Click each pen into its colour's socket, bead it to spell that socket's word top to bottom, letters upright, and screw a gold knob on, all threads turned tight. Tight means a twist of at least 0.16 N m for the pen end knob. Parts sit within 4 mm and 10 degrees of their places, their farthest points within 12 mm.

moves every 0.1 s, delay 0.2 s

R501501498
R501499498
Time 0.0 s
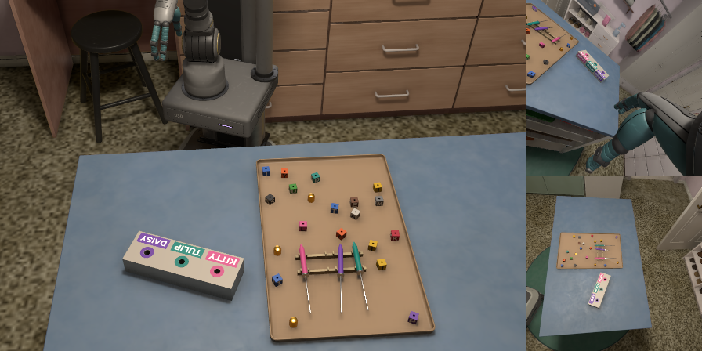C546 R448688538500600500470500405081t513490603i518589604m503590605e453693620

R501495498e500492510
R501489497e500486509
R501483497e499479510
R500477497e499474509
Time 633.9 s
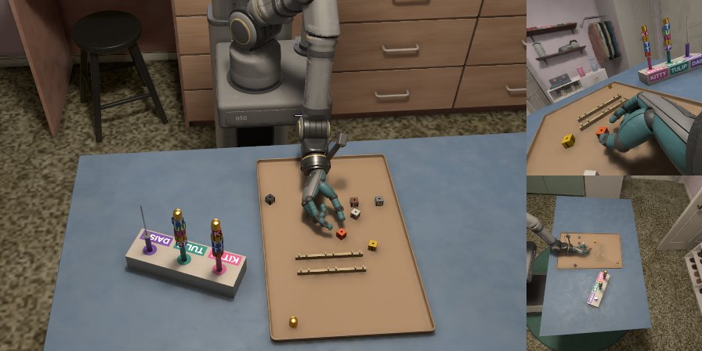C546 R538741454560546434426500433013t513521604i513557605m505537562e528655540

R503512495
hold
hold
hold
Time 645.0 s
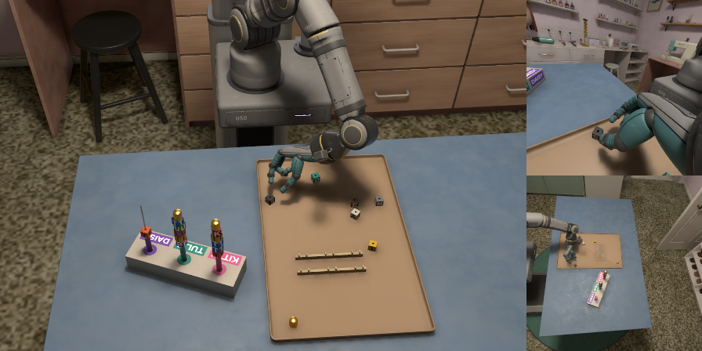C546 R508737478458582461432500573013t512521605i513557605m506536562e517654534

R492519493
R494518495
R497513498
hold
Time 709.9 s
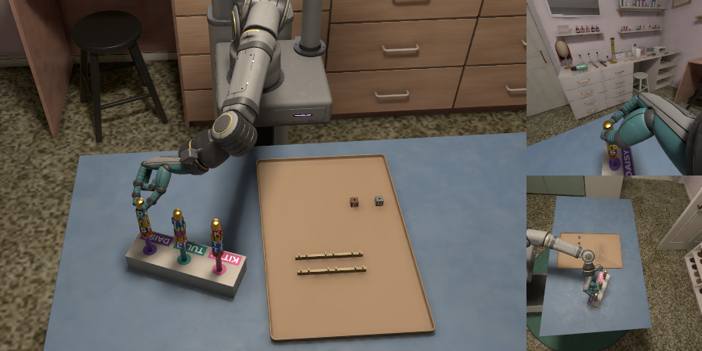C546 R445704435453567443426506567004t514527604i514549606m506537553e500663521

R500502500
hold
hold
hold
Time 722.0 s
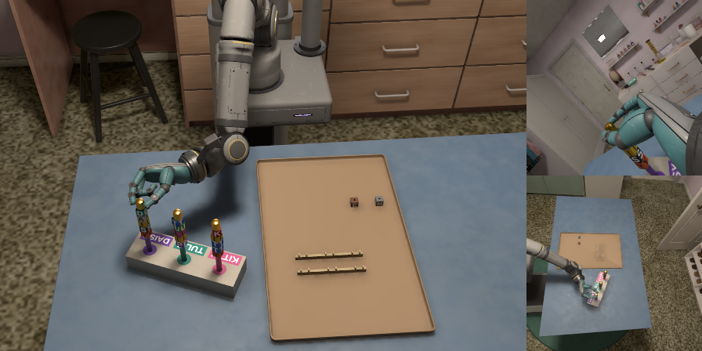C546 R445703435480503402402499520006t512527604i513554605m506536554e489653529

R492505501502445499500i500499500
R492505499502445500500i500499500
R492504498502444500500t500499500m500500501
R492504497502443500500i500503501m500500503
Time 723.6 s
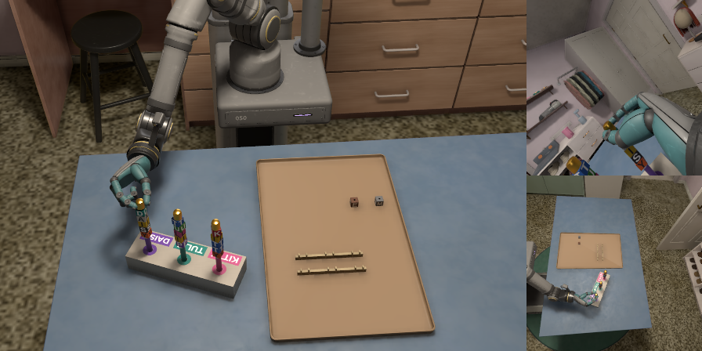C546 R444704435543504410410499457003t511529604i513551605m505537558e470652536

R509501501500557500500
R509501500501557500500
R509502499501555499500m500501498
R508503499501545499500
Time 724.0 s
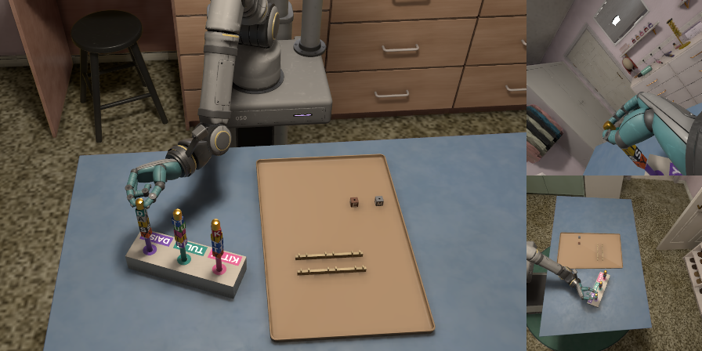C546 R444704435486504401401499514003t511529604i513551605m505537555e483650533

R506503500500533499500
R503502501500515499500t503508498i501493498
R501502501500499499500t502505499i500496499
R497501502500480500500t500502500i500498500
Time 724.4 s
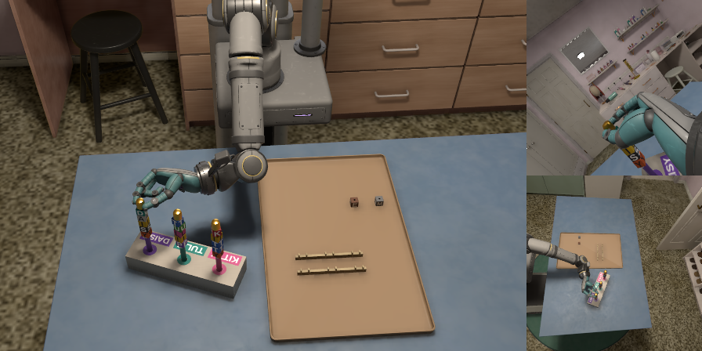C546 R445704435443505418418500557003t512529604i513551605m505538553e490660522

R495500502500465500500t499500500i500500499
R493500503500453500500t499499500i500501500
R492501503500447500500t500498500i500501500
R492504503501445500500t500498500i500502500
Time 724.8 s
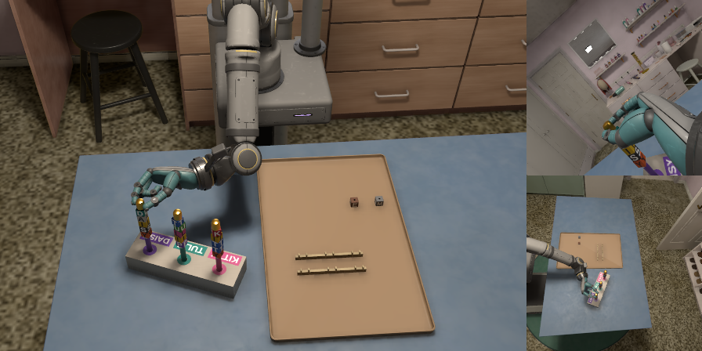C546 R445704435461504408408500539005t511528605i513553605m505538553e490657525

R492506503502445499500
R493506502503446499500t500498500i500500499m500500501
R492505500503445500500t501497500i500500501m500501503
R492505498502444500500i500501501m500499506
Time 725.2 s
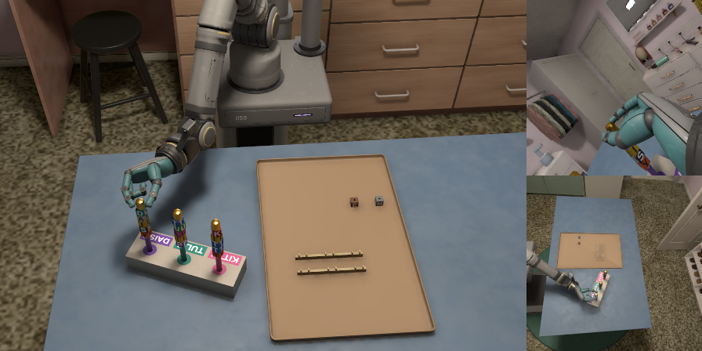C546 R444703434525503403403499475008t511526605i513555605m505538553e478649535

R491504497502443500500t501498500m500499503
R492505498502445500500m500498504
R493506499502454501500m500500504
R495506500502466501500m500500504
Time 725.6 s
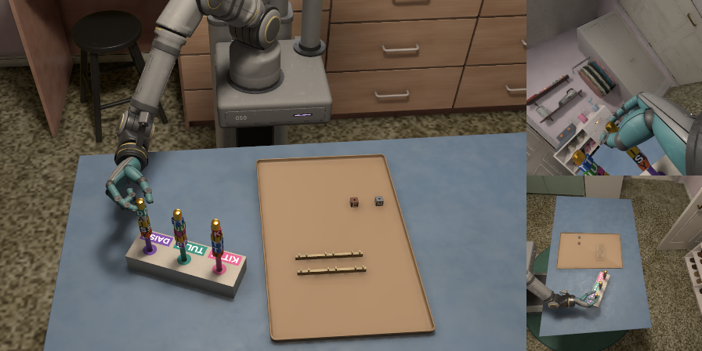C546 R444703434571503429429499429011t512523605i513556606m505537558e467655535

R498505500502480501500m500500502
R500503500501490500500m500500501
hold
hold
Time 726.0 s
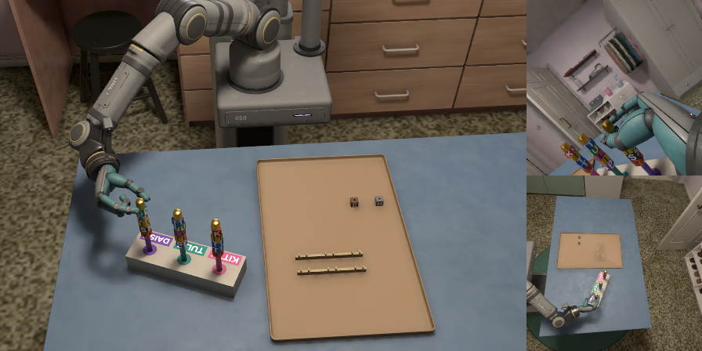C546 R443705434591505459459500409011t512523605i513556606m505536562e457669530

hold
Rt501501500i500498500m500500501
R500501500500502500500t501502500
R501500501500507500500t501505499i501494499m500500499
R502500501499516500500t500502500i500496500m500501500
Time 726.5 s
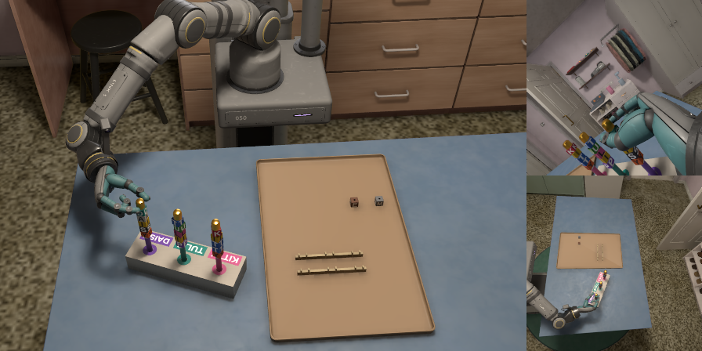C546 R443705435592505461461500408010t513523605i513555606m505536562e456671529

R503499503499530500500i500498499
R505499504499543500500t500504499i500495498m500500499
R508501506500551500500t500508498i501491497m500500497
R509503506501554500500t501510497i501491497
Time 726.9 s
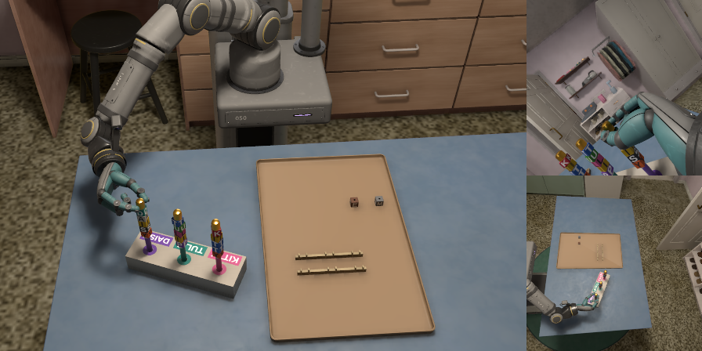C546 R443704434578504438438499422006t513526604i513551605m505537562e461660534

R509504506502554500500m500500497
R509504505502554499500i502491497m500500497
R510503503502554499500
R510503501501556499500m500500497
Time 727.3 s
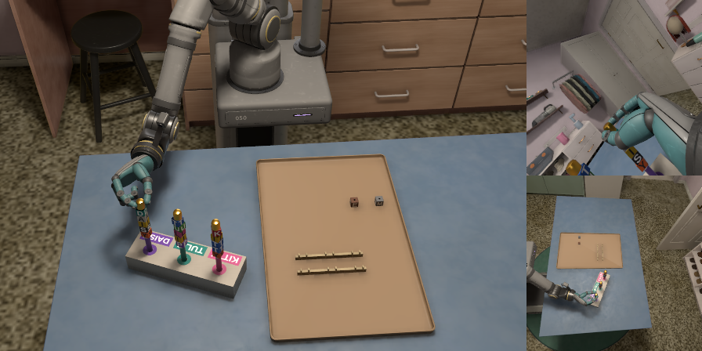C546 R444704435531503405405499469004t512527604i513550605m505537558e474650537

R510503500501557499500
R510503499501556499500
R509504499501551499500t503508498m500500498
R507504499501540499500
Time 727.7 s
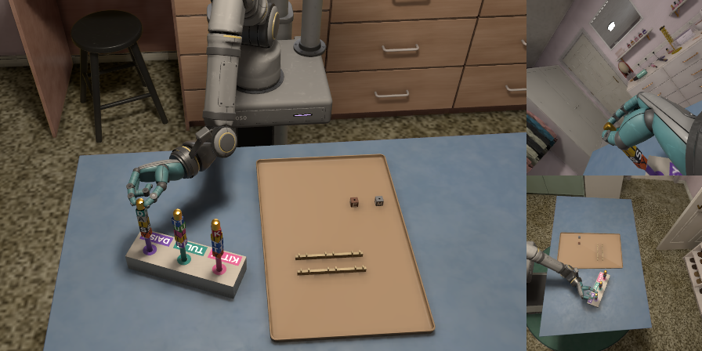C546 R444704435480504402402499520004t512528604i514551605m505537555e484651532

R505504499501526499500
R502502500500509499500
R499501501500492500500t500505499i500494499
R497501502499474500500t499501500i500499500
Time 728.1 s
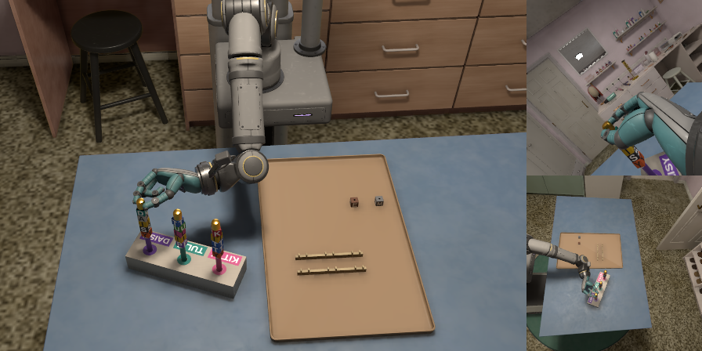C546 R445704435442506419419500558004t514528604i514551605m506537554e490661522

R494500502499460501500t499499500i500501500
R493501503499450500500t500498500
R492502503501446500500t500497500i500501500
R492505503502445499500
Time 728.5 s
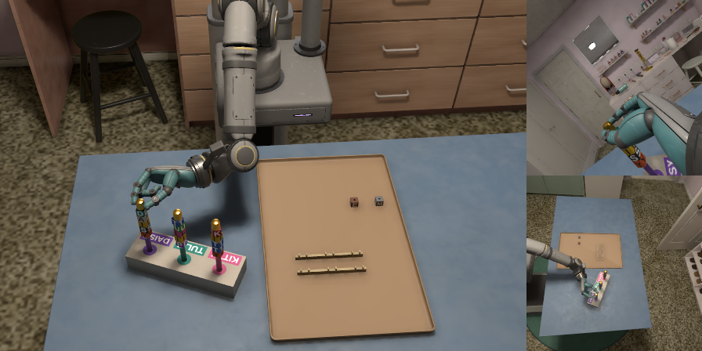C546 R445703435473503404404499527006t513527604i514553605m506537554e487653529

R492505502502446499500
R492505500502446499500
R492504499502445500500
R492504497502443501500
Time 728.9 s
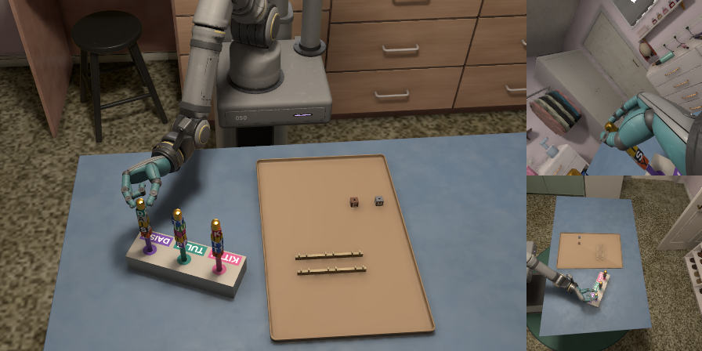C546 R444704435524503403403499476009t513524604i514554606m505537554e479649535

R491504497502442501500m500500503
R492506498502448500500t500501500i499499500m500499509
R494506499502458500500t500504499i500495498m500500507
R497505501502476500500t500502500i500497500m500500505
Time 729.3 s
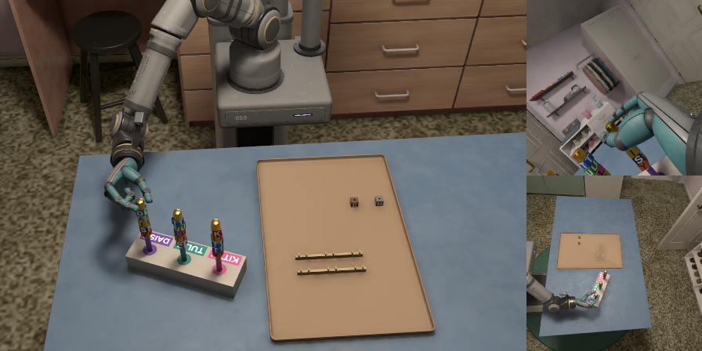C546 R444704434579504439439499421008t513524604i513553606m506536557e461660533

R500503502501496501500i500499500
R502501503500518500500t500504499i500495499m499500500
R504499504499536500500t500508498i501490497m500500497
R507500505499548500500t501509497i502490496e538449521
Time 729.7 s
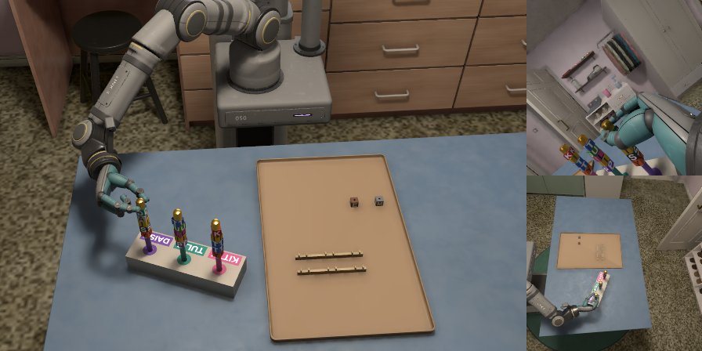C546 R443705434589505454454500411006t513526604i513552606m506536562e457668531

R508501506501553500500t502509498i502490497m500500497e546454517
R509502506501554500500t502510497m500500497
R509502505502554500500
R509502504501554500500m500500497
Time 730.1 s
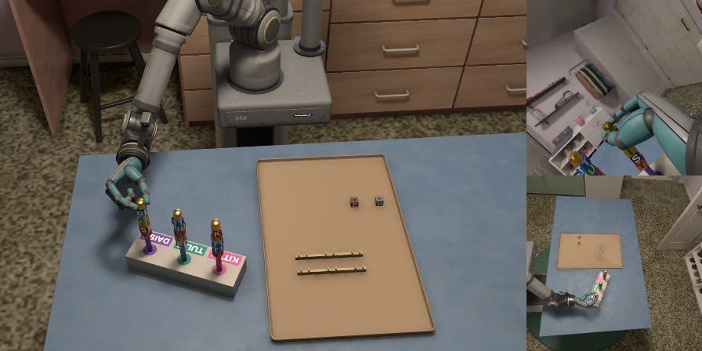C546 R444704434556504417417499444004t512527604i513550605m505537559e466654536

R510501502501556500500
R510501500500557499500
R510501499500557499500t503508498m500500498
R509502499501555499500
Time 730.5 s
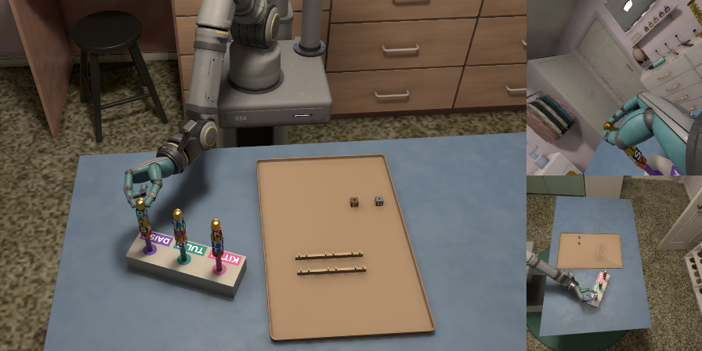C546 R444704435501504400400499499003t512528604i513551605m505537555e480649535

R508503499501545499500
R506503500501533499500m500501499
R504502500500515499500
R501501501500499500500t502507498i501492497
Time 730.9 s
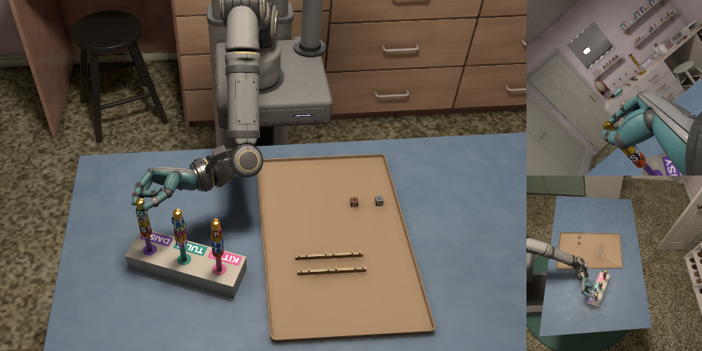C546 R445704435448505414414500552003t513528604i514551605m505537554e489658524

R498500502500480500500t500503499i500497499
R495500502499465501500t499500500i500501500m500499501
R493500503500453500500t500498500i500501500
R492501503500447500500t500497500i500501500
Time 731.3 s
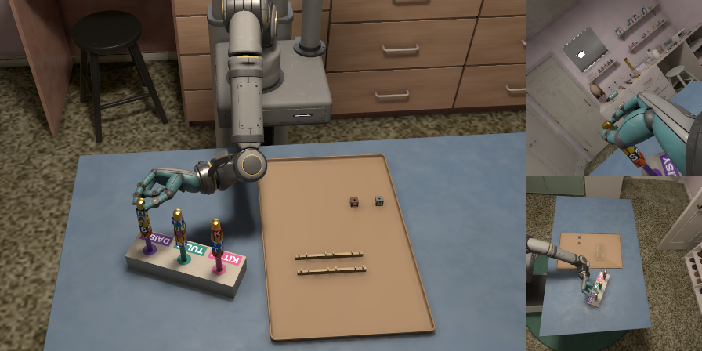C546 R445704435450505413413500550004t513528604i513552605m505538553e490660523

R492504503502445499500t500497500i500501500
R493506503502445499500i500502500
R493506501503446499500t500499500i500502500m500500501
R492505500502445500500t500499501m500500504
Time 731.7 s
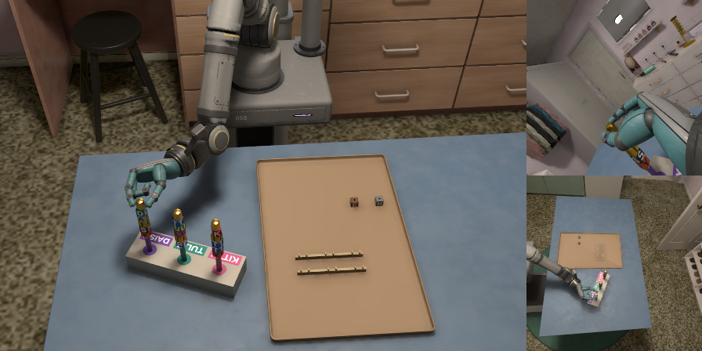C546 R445703434504503400400499496008t512525604i513554606m505537554e484650533

R491505499502444500500t500499501m500500505
R491504498502443500500i499501500m500500505
R492505498502445500500t500499500m500500504
R493506498503454501500m500500502
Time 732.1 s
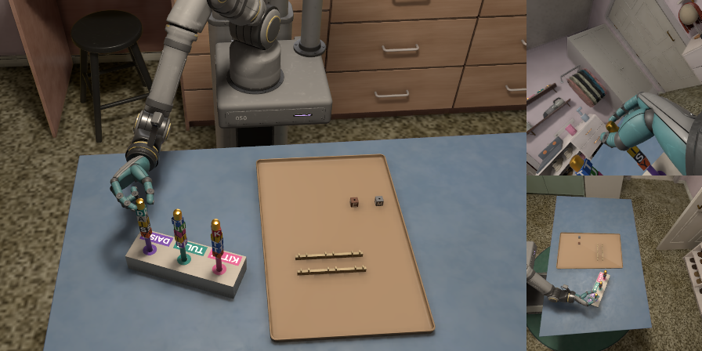C546 R444703434559503419419499441010t512524605i513556606m506536558e470652536

R495506499502466501500m500500502
R498505500502480501500
hold
hold
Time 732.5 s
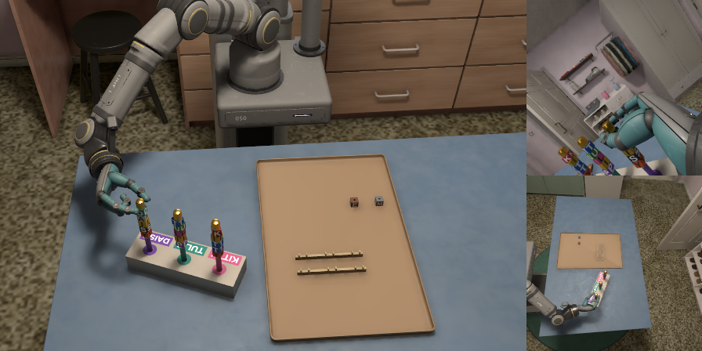C546 R443704434589505456456500410011t512523605i513556606m506536561e458667531

hold
hold
Rt500502500i500497500
R500501500500501500500t501502500
R501501501499507500500t501506499i501494499
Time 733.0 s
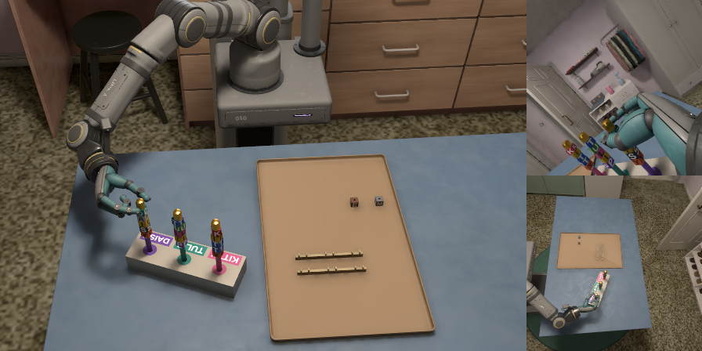C546 R444705434592506460460500408011t512523605i513556606m506536562e456670530

R501500502499516500500t500502500i500496500
R503499503499530500500i500497499
R505499504499542500500t500504499i501494498m500500499
R507500506500551500500t501509497i502491496m500500497
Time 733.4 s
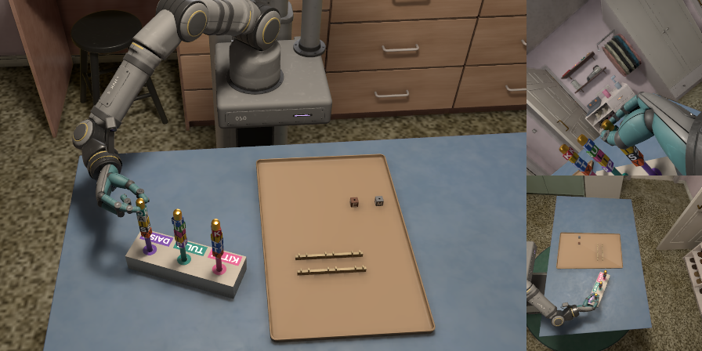C546 R443705434587505452452499412005t513526604i513552606m506536562e457668531

R509502506501554499500t502510497i502491497
R509504506502554499500t502510497m500500497
R509504505502554499500m500500497
R509503504501554499500t502508498i501490497
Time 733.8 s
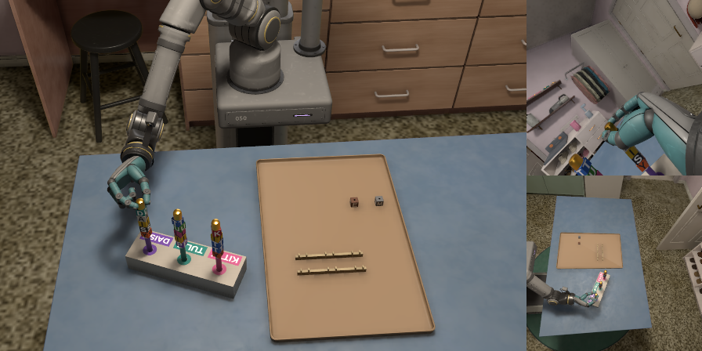C546 R444704434551503414414499449003t512528604i514550605m506536559e467653537

R509502502501556499500m500500497
R509503501501557499500
R509503500501557499500
R509504499501552499500t503508498m500500498
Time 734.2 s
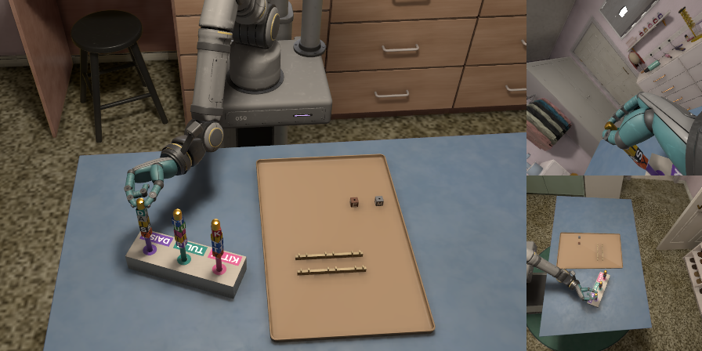C546 R444704435495504400400500505003t512528604i513551605m506537556e481650534

R508504500501541499500
R505504500501526499500
R502503501500509500500m500501499
R500501502499492500500t500505498i501494498
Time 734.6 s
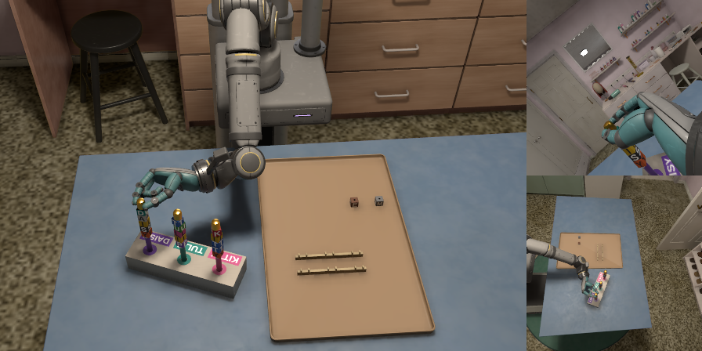C546 R445704435446505416416500554003t513529604i513551605m506537554e489659524

R497500502499474501500t499501500i500499500m500500501
R494500503499460500500t499499500i500501500m500499501
R492501503499450500500i500501500
R492502503500445500500t500498500i500501500
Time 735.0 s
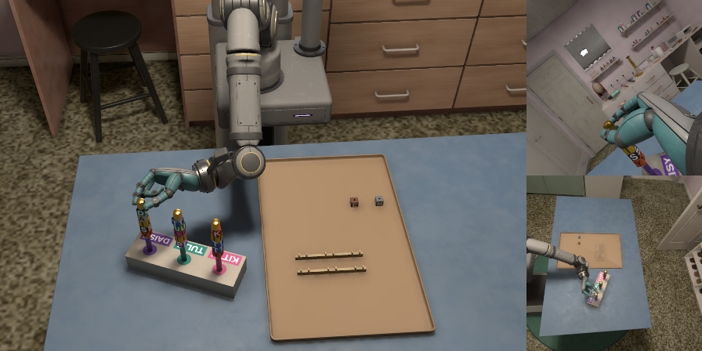C546 R445704435460505409409499540005t513527604i513553606m506537554e488656526

R492505503502445499500t500497500i500501500
R492505502502446499500
R492505501502446499500
R492505499502445500500t500499500i500501500m500500503
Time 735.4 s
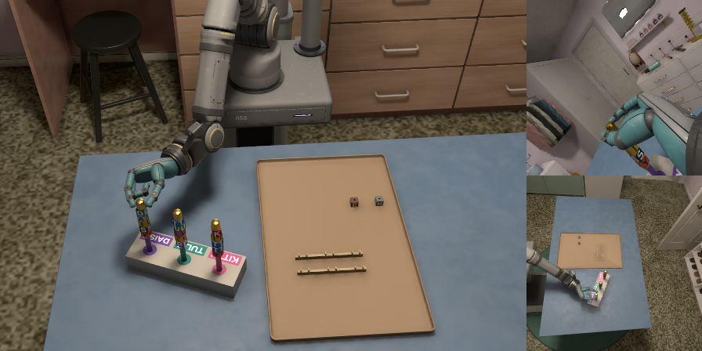C546 R445703434510503401400499490008t513525604i513554606m506536554e482650534

R492505498502443500500t500499500m500500505
R491505497502442501500i500499500m499500507
R492506498502448500500t500502500i500497499
R494507499502458500500t500504499i500495498
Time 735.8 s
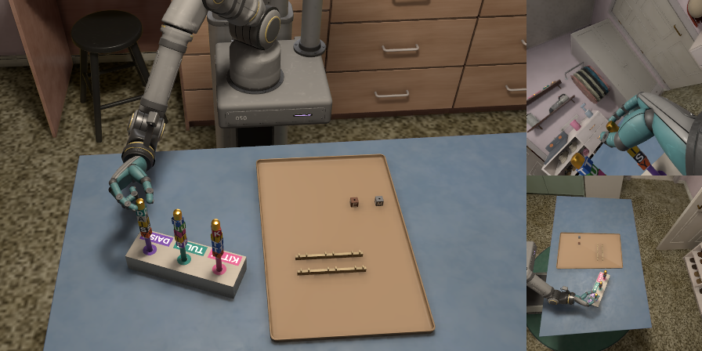C546 R445703434563504423423499437009t513524604i513555606m506536558e468653536

R497506501502476500500t500502500i500497500
R499503502501496500500t500499500i500501500
R502501503500517500500t500503499i501497499
R504499504499536500500t500507498i501492497m500500498
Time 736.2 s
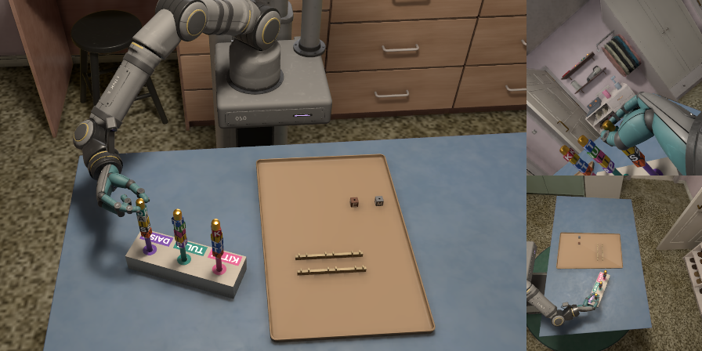C546 R444705434589505456455500410006t513526604i513552605m505536562e457667531

R507500505500548500500t500509498i501491497m500500497
R508501506501553500500t501508498
R509503506502554500500i501493498m500500497
R509503505502554500500t503508498
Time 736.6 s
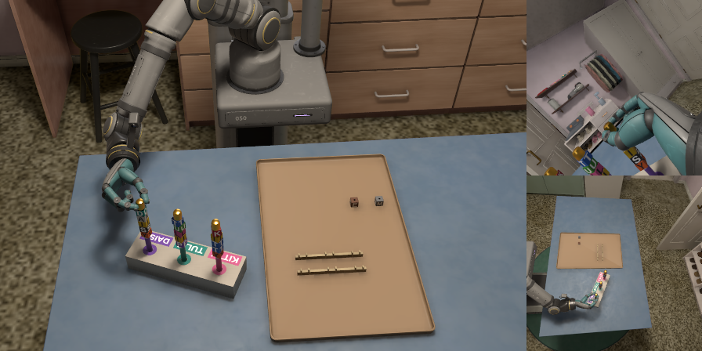C546 R444704434567503426426499433004t511527603i513551604m505536560e462658535

R509503504501554500500i501492498m500500497
R509503502501556500500
R509503500501557499500
R510503499501557499500t503507498m500500498
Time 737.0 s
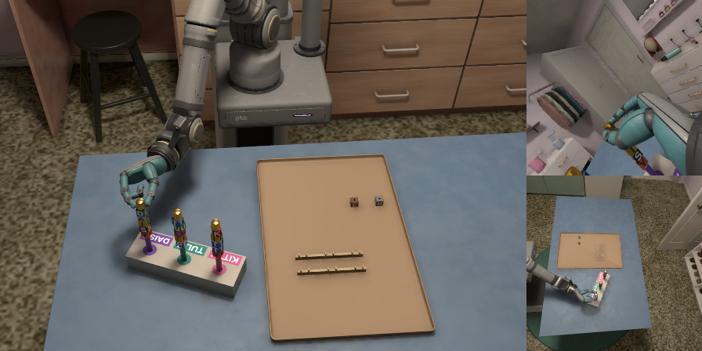C546 R444704435516504401401499484003t512528603i513552605m505536556e476649537

R510503499501555499500
R509504499501545499500
R506504499501533499500m500501498
R503503500500515499500
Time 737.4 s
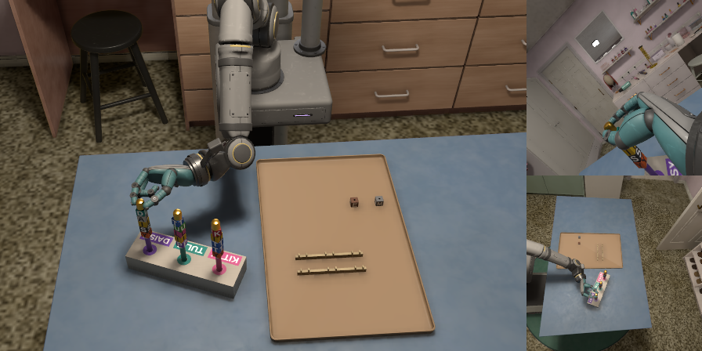C546 R445704435458504409409499542003t512528603i513551605m505536554e487655527

R500502501500499499500t501505499i501493498
R498501502499481500500t500502499i500497499m500500501
R495500502499465500500t499500500i500501500
R493500502500453500500t499499500i500501500m500499501
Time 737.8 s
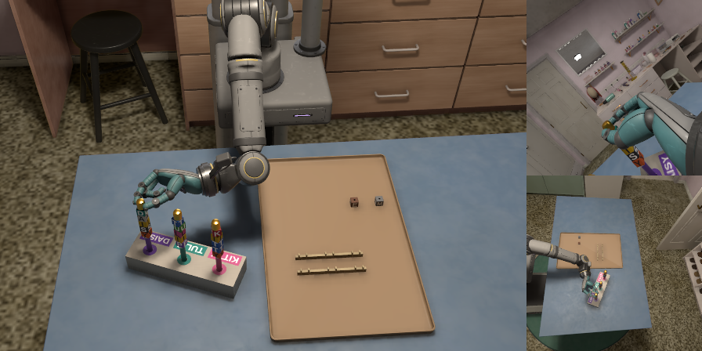C546 R445705435444506417417500556004t514528604i513552605m505537553e489662522

R492501503501446500500t500498500i500501500
R492504503502445500500t500498500
R492505503502446499500
R492506501502446499500
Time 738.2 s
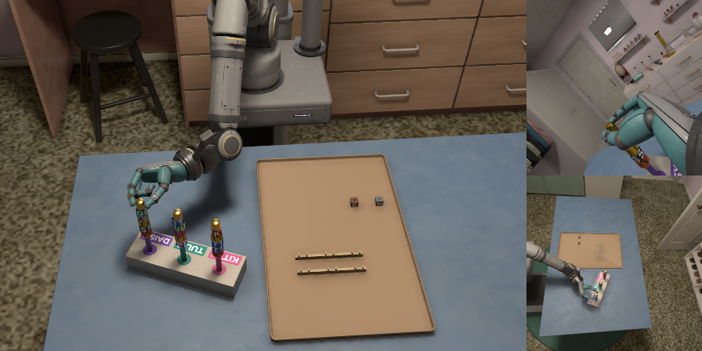C546 R445703434489503401401499511006t513527604i513554605m505537554e485652531

R492505500502445500500t500499500i500501500m500500502
R492504498502444500500
R491504497501443500500t500498501i500501500m500500504
R492505497502445500500t500498501i500501500m500500504
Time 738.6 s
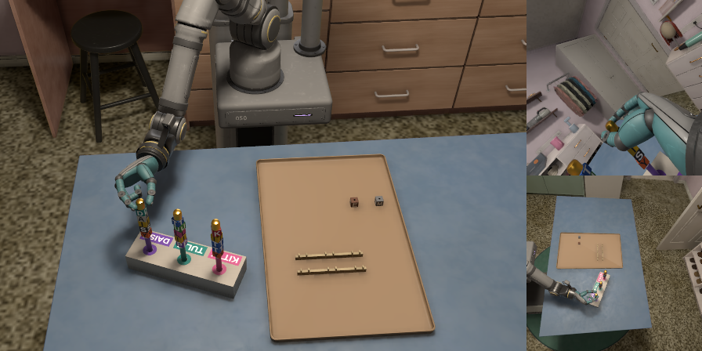C546 R445704434546504411411499454007t512526604i513555605m505536555e473650536

R493506499502454501500t500498501m500500504
R496506500502466501500m500500504
R498504501502480501500m500500502
R500502500501490500500m500500502
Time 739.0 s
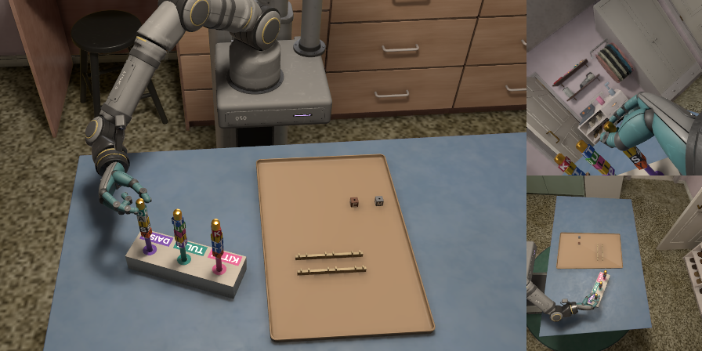C546 R444704434588505453453499412010t512523605i513556605m505536560e457667532

R500501500
Rm500501501
hold
Rt501502500i500499500
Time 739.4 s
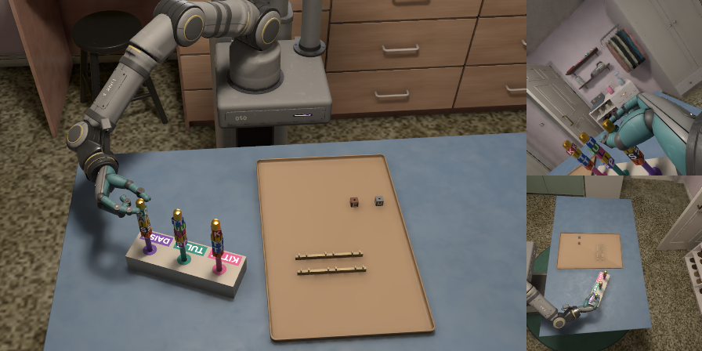C546 R444705434592505461461500408011t512523605i513556605m505536562e455670530

R500501500t500505500i500495500
R499501501500501500500t500505500
R499501502500506500500t500502500i500499500
R500500503500512500500t501505498i501496498m500500499
R502499504499525500500t501508497i501492497m500500497
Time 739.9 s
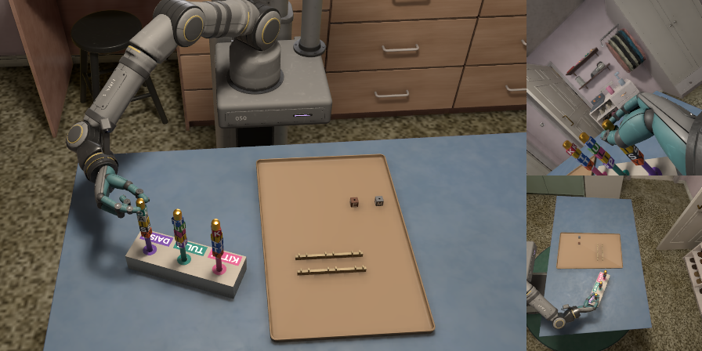C546 R443705435591505459459500409005t513527605i513554606m505537562e455670531

R504499505499539500500t501509497i501490497
R506500506500549500500m500500497
R508501506501553500500t502509497m500500497
R509502506501553500500
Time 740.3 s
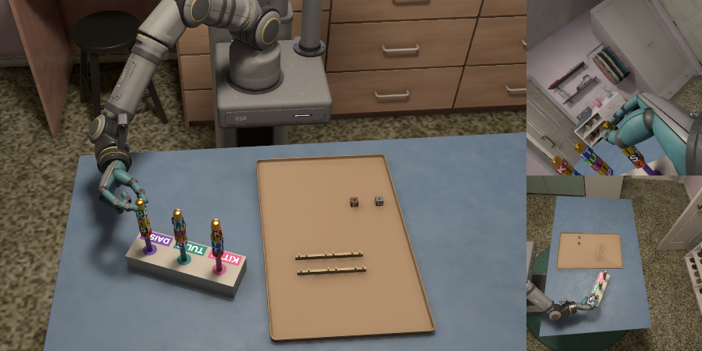C546 R443704434577504436436499423003t511529604i513551605m505537559e459662534

R509502505501553500500t504509497m500500497
R509502503501553500500
R509502502501555500500
R509501500501557499500t504508498m500500498
